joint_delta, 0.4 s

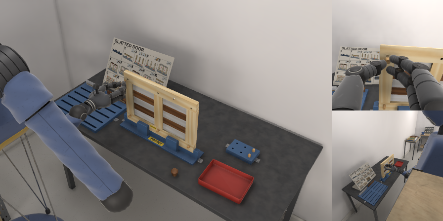R joints 10 43 -70 133 76 -23 91, 628 -187 280, 100 -2 0, -2 -100 0, 2, tips 0 -14 176, 15 14 178, -15 7 176. Torso joints 812. Base. Camera -396 -1228 1331, 62 46 -64, 60 -80 0

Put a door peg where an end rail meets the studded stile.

R479462538488503508469498t500505498i500492497m500500501 B500500500
